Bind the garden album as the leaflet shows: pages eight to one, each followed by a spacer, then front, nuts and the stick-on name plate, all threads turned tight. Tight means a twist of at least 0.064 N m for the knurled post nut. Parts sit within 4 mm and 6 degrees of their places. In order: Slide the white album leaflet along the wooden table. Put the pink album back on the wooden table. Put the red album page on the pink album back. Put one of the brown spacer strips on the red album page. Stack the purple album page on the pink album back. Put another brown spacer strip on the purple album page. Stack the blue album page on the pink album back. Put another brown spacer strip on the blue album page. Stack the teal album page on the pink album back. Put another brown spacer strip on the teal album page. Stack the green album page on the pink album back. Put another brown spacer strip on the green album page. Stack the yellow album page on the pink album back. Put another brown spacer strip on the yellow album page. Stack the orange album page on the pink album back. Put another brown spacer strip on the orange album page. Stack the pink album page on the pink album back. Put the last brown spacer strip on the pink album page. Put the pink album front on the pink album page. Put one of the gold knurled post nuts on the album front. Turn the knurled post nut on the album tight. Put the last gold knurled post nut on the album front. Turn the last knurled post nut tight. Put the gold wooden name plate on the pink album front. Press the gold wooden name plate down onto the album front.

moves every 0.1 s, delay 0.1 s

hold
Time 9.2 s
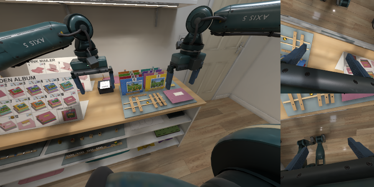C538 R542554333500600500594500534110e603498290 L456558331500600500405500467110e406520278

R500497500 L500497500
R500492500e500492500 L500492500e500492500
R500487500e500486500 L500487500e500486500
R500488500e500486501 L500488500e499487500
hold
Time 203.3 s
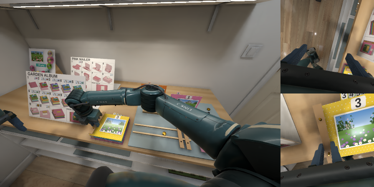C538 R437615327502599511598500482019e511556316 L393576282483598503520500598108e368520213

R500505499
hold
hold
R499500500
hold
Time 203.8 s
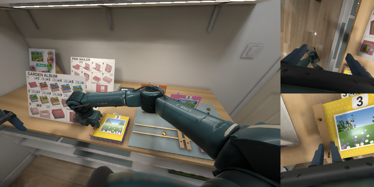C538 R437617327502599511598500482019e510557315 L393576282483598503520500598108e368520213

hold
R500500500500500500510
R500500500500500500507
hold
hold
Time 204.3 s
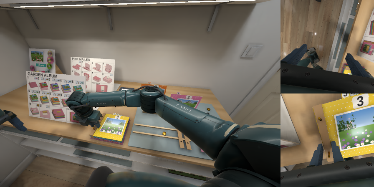C538 R436617327502599511598500482026e510557315 L393576282483598503520500598108e368520213

R500498500
R501488500
R504477503500502500500
R514470511500508500500
R525469518499513501500
R534472524499517501500
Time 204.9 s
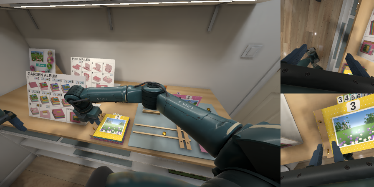C538 R440607330502599511597500475026e516551320 L393576282483598503520500598108e368520213

R539477527499519501500
R540479528499521501500e536496514
R540479529499521501500
R540480529499520501500
R540481529499520501500
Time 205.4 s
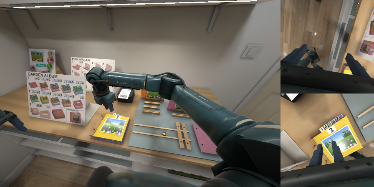C538 R458596342503600508584502446026e531549326 L393576282483598503520500598108e368520213

R540482528499521501500
R541484529499521501500
R541486529499521501500
R542487530499520501500
R542488530499520501500
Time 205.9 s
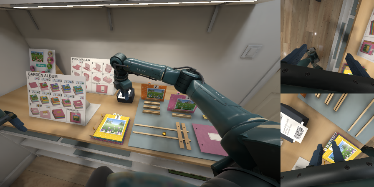C538 R482587358503600505555503417026e551545329 L393576282483598503520500598108e368520213

R542489530499521501500
R542492530499521501500
R543493530499521501500
R543494530499520501500
R543494530499520501500
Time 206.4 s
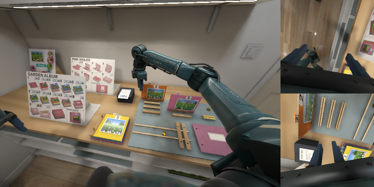C538 R504582374502600502520502402026e562543328 L393576282483598503520500598108e368520213

R541495530499520501500
R539496528500519501500
R532497523500515500500
R524498517500511500500
R512499509500506500500
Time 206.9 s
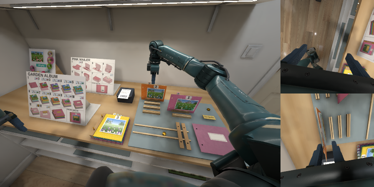C538 R524580388500600500489500401026e565540328 L393576282483598503520500598108e368520213

hold
hold
hold
R500513501
R501526502
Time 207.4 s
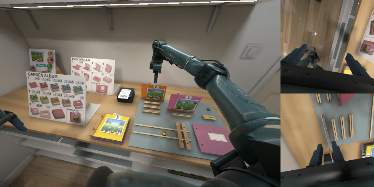C538 R526580390500600500485500401026e565541328 L393576282483598503520500598108e368520213

R501531502
R501527501
R500516500
R500506500
hold
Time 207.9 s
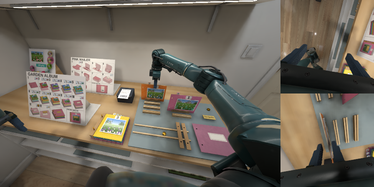C538 R526592390500600500485500401026e566546327 L393576282483598503520500598108e368520213

hold
R500500500500500500474
hold
hold
hold
hold
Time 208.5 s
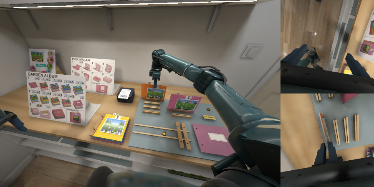C538 R526592390500600500485500401002e566546327 L393576282483598503520500598108e368520213

hold
R500494500 L506499505502502498500
R499483500 L515498514505506496500
R496472496499502501500 L527496524508510494500
R492465489497506502500 L537495532511513491500
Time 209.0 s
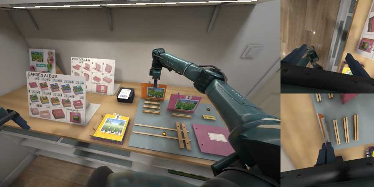C538 R526587390500600500485500401001e566543327 L397576286487599508525495597108e369519216

R486467479494512504500 L543494537512515489500
R477474467491518507500 L545494539513516488500
R471480459489523509500e513499497 L546493539514517489500e505494521
R469482456488525510500e516500496 L547493538514517489500e506495523
R469481456488525510500 L547492538514516488500e506498525
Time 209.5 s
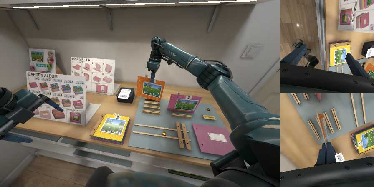C538 R515573375487599488458484411001e570540326 L420572304511595530547468582108e371515228

R469481457488525510500 L546492538514516488500
R468482457488525510500 L546492539514517488500
R469482457487526510500 L546492538514517488500
R469482458487525510500 L546492537514516488500
R469481460488524510500 L546491536514516489500
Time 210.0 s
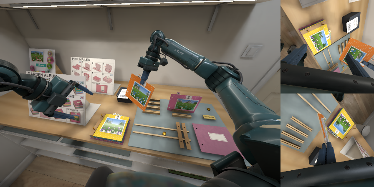C538 R499563353463591480429458443001e577543324 L445568324541580543558441556108e375519243

R473483465490521509500 L546491536514516489500
R479487472492517507500 L545491535513516489500
R486492483494511504500 L539493531512514490500
R493497493497505502500 L530494524510511492500
R498499498 L519496516506507494500
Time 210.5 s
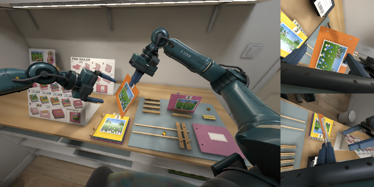C538 R488557338447582481422443472001e580544323 L467564340566561544556421525108e382530260

L508498507503503497500
hold
hold
L500500500
L505503503e504497504
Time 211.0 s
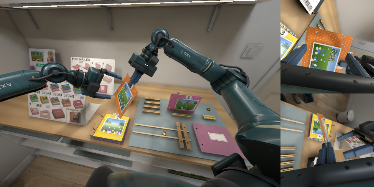C538 R488557338446582481423443473001e581544323 L471563343570556543554418519108e383532262

L514509506500501500500e509501511
L519513508500502499500e511505514
L517513507
L511509505
L505504502
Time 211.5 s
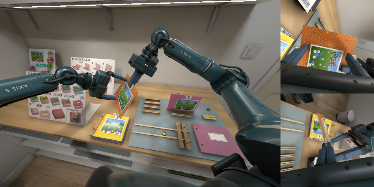C538 R488557338446582481423443473001e581544323 L478568346572556542553417518108e388534267

hold
hold
L500500500500500500460
L500500500500500500460
L500500500500500500460
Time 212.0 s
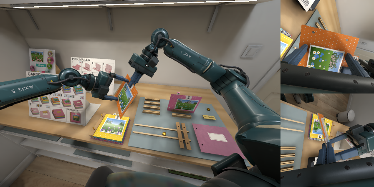C538 R488557338447582481422443473001e581544323 L478569346572555542553417518097e388534267

L500500500500500500460
L501500500500500500490
L501500500500500500490
L501500500500500500490
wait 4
R499500500500500501527
hold
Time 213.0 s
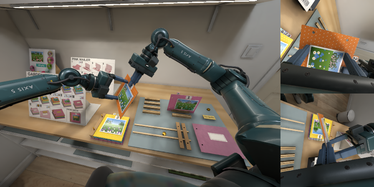C538 R488557338446582481422443473006e581544323 L478569346572555542553417518094e388534267

hold
L499500501
hold
hold
R504495501
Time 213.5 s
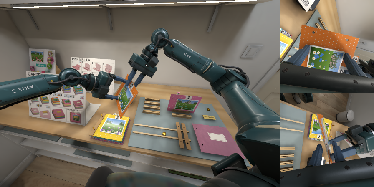C538 R488557338446582481423443473028e581544323 L478569347572555542553417518094e388534267

R510485504
R519477505501497500500 L498504498498497502500
R527475504503492500500 L494511495494492505500
R529487500505484500500 L490519491490487509500
R527507493508475501500 L486526487486482512500
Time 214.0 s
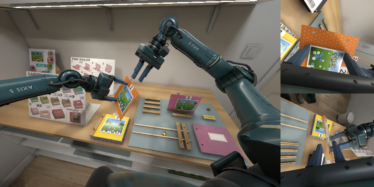C538 R498548340448583478427444461028e584541322 L476573345563563545556423530094e389527267

R525524489510469501500 L482531485483479514500
R525529488510466501500 L480532484482477515500
R524529488510466501500 L480533483481477516500
R524529488511466501500 L480532482481477516500
R525529488511467501500 L480532481481477515500
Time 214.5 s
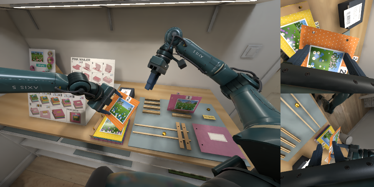C538 R511562334463587468464455419028e590547318 L466590336525589538553455572094e401509270

R525529488511466501500 L480531481482476515500e531492515
R524529489511466501500 L481530481482477515500e532497516
R524528490510466501500 L482528480483478515500
R525528491510467501500 L485524482485481512500
R525528490511467501500 L488519486488485509500
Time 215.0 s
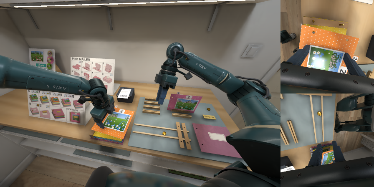C538 R524576328481593468520472406028e597552313 L456604326489599511526492596094e416508278

R524528490511467501500 L493512491492491506500e506512509
R523528491511466501500 L497505496e501508504
R523529492510466501500 Le499503501
R524529491510466501500 L500500500500500500500
R524528492511467501500
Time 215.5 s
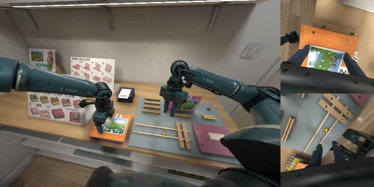C538 R535590324495598479567488427028e604554307 L454607324483598503518500598094e417511280

R524528492511467501500 L500500500
R523528492510467501500
R522529492510468501500
R517528494508474501500
R511526496505484501500
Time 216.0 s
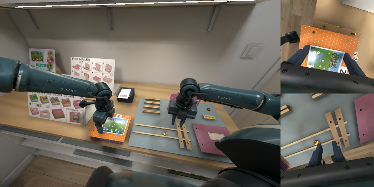C538 R547607319500600498598500478028e617550292 L454608324483598503518500598094e417511280

R504520499502492500500
R501510500
R500502500
hold
hold
hold
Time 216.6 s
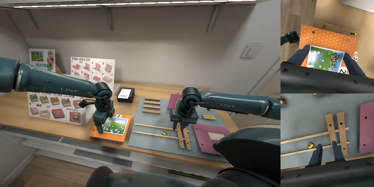C538 R549612319500600500599500485028e618550290 L454608324483598503518500598094e417511280

R500508500
R500516500
R501520500
R501519499501501500500
R500515499
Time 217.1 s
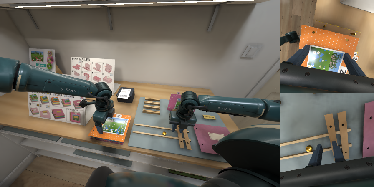C538 R549618319500600500599500485028e617552290 L454608324483598503518500598094e417511280

R500510500
R500505500
R500502500
R495502501
R491502501
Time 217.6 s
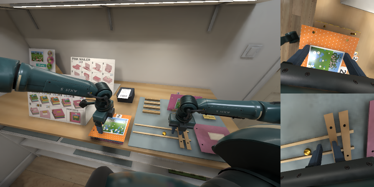C538 R548621319500600501599500484028e617553291 L454608324483598503518500598094e417511280

R492502501
R497501500
R502495500
R506490499
R512488498
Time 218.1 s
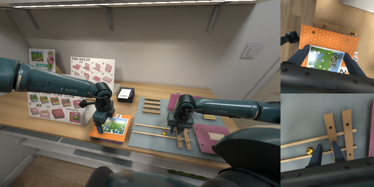C538 R548619319500600501599500484028e617553291 L454608324483598503518500598094e417511280

R515491498
R511495499
hold
hold
hold
R499507500 L495502507
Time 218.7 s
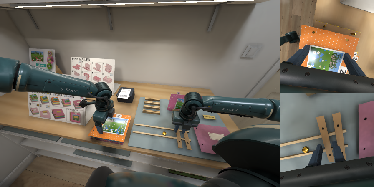C538 R552617318500600501599500484028e619549287 L454608324483598503518500598094e418511280

R498513499499500500500 L491504514e493512502
R499515499 L488505516e489517502
R500511500 L490504514501501500500e491515502
R500506500 L494502508e496507501
L498500503
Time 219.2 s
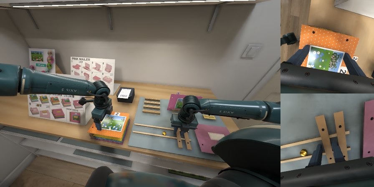C538 R551622318500600500599500484028e619551288 L449609331483598504519499598094e414517281

hold
hold
R500500500500500500472 L500501500
L500502500
L500503500
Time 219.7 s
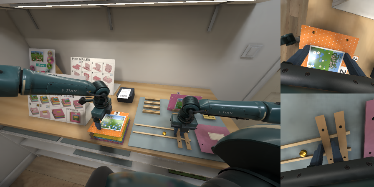C538 R551623318500600500599500484019e619551288 L449610331483598504519499598094e414517281

L500504500
L500506500
L500506500
L500505500
L500505500
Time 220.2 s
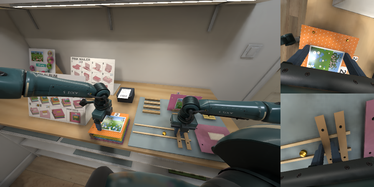C538 R551623318500600500599500484019e619551288 L449612331483598504519499598094e414519282

L500506500
L500506500
L500506500
L500506500
L500504500e498506501
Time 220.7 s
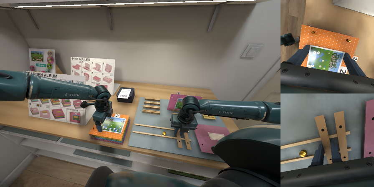C538 R551623318500600500599500484019e619551288 L449616331483598504519499598094e415521283

Le496506500
L500500500
hold
hold
L500500500499499500514
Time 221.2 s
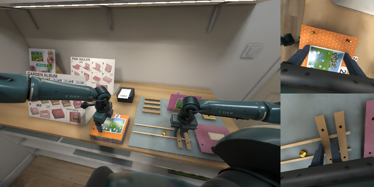C538 R551623318500600500599500484019e619551288 L449616331483598504519499598094e414522283

hold
L500500500500500500500
hold
R497494500 L499494500
R492483501 L499482499
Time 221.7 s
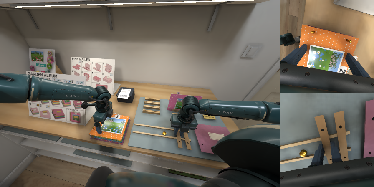C538 R551622318500600500599500484019e618551289 L449615331483598504518500598108e414522282

R479479503e489506516 L492473493
R461484504 L481470483
R448491506 L472472474
R443494506 L466475470
R444495506500501500500 L465478468e463486465
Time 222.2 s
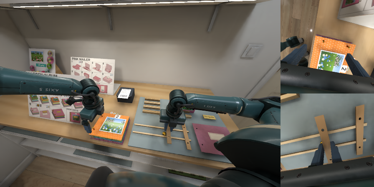C538 R531615321500600499599500485019e604562304 L438601321483598504518499598108e402511272

R444496506 L464480467e461493462
R444496507 L464480468e464494459
R443496507 L464479468e465499456
R444495506501501501500 L464479467e465505453
R444495506 L463479467
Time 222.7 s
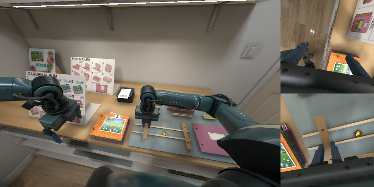C538 R502612324500600500599500483019e576570319 L419590305483598504518499598108e382509249

R444495506e446494516 L464479468e472509450
R444496507e446486514 L464479468e475516449
R444495507 L464480468
R444495507500501500500 L465481469
R445495506 L470483473
